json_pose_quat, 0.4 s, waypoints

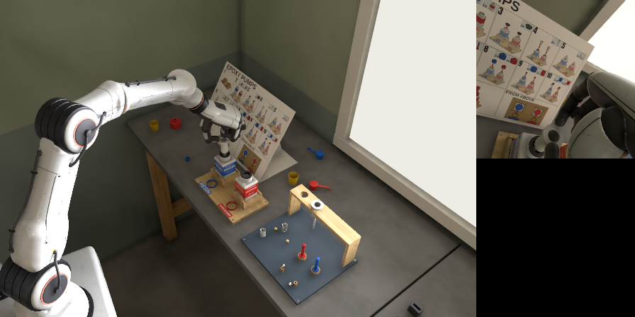R 692 335 1010, 0 0 -100, 98 -21 0, 17, tips 24 39 155, 25 90 156, 9 64 89, -14 60 79, -31 60 72. Base. Camera 241 -658 1942, 33 65 -68, 89 -46 -1
{"arm": {"position": [0.692, 0.335, 1.010], "rotation": [0.001, -0.777, -0.629, -0.002], "gripper": 0.017, "thumb": [0.024, 0.039, 0.155], "index": [0.025, 0.090, 0.156], "middle": [0.009, 0.064, 0.089], "ring": [-0.014, 0.060, 0.079], "little": [-0.031, 0.060, 0.072]}, "base": [0.000, 0.000, 0.000]}

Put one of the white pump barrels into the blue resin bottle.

{"arm": {"position": [0.691, 0.332, 1.009], "rotation": [0.015, -0.777, -0.629, -0.024], "gripper": 0.001, "thumb": [0.024, 0.046, 0.152], "index": [0.025, 0.084, 0.154], "middle": [0.009, 0.064, 0.090], "ring": [-0.014, 0.061, 0.079], "little": [-0.030, 0.060, 0.072]}}
